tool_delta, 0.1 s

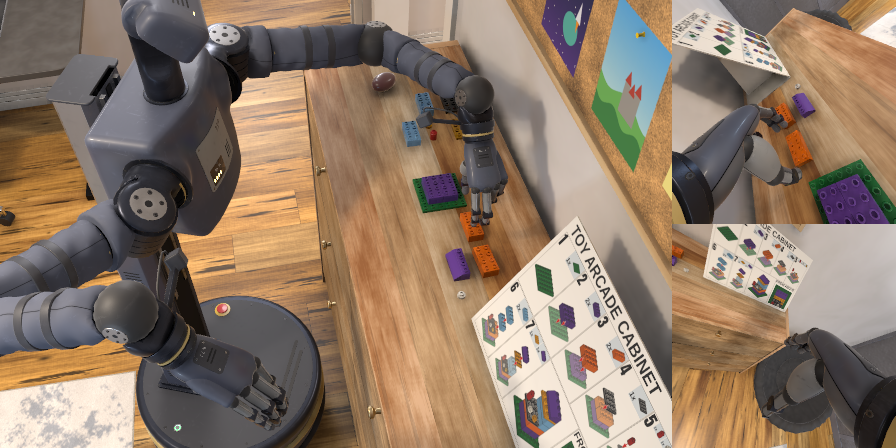R -170 911 468, 0 100 0, 98 0 -22, 96, tips 15 -12 123, 21 106 124, 4 106 125, -13 107 122, -28 104 102. L 226 1120 981, -1 100 0, -18 0 98, 70, tips 15 -4 124, 23 -89 125, 6 -89 125, -10 -41 63, -21 -39 57. Base. Camera 1187, -3 77 64, 100 4 0

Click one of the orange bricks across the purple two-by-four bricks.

R501500500 L497493511501499499499t500500500m500500500r500500501l500500502 B500500500
